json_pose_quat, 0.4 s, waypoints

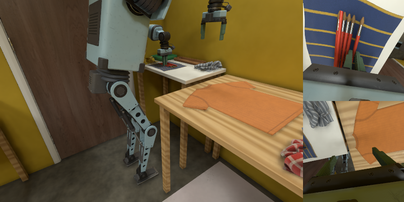R 376 -320 1038, 0 0 -100, 0 -100 0, 110. L 389 123 819, -1 0 -100, -100 1 1, 9. Base. Camera -375 -917 1127, 46 77 -44, 84 -53 -6
{"right": {"position": [0.376, -0.320, 1.038], "rotation": [0.000, -1.000, 0.000, 0.000], "gripper": 0.110}, "left": {"position": [0.389, 0.123, 0.819], "rotation": [0.003, 0.702, -0.712, -0.003], "gripper": 0.009}, "base": [0.000, 0.000, 0.000]}

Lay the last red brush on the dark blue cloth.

{"left": {"position": [0.391, 0.123, 0.829], "gripper": 0.007}}
